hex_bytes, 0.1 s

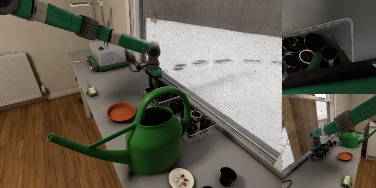R 59 534 906, 1 100 0, -45 0 90, 51. Camera 1375, -2 54 84, 100 3 0

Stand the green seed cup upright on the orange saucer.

800800800800800800911
